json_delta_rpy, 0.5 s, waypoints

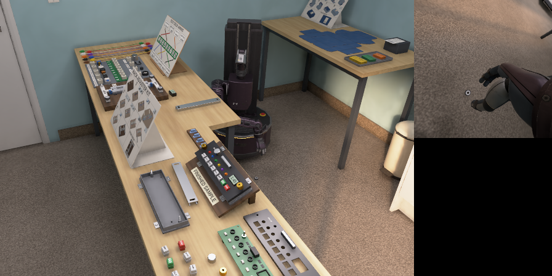R 403 173 232, -30 -8 -95, 85 43 -30, 41, tips 13 13 104, 20 66 106, 5 66 105, -9 34 55, -18 33 50. Base. Camera 2494 57 1707, -83 -10 -55, -12 99 0

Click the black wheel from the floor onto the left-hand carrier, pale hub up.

{"arm": {"position": {"x": 21.2, "y": -16.3, "z": -150.0}, "rotation": {"roll": 4.7, "pitch": -17.4, "yaw": 17.6}, "grip": 0.51, "thumb": {"thumb_x": 0.1, "thumb_y": -0.2, "thumb_z": 0.0}, "index": {"index_x": 0.0, "index_y": 0.1, "index_z": 0.0}, "ring": {"ring_x": -0.1, "ring_y": -0.3, "ring_z": -0.6}, "little": {"little_x": 0.2, "little_y": 0.1, "little_z": 0.0}}, "base": {"forward": 0.1, "left": -0.1, "turn_left": 0.0}}
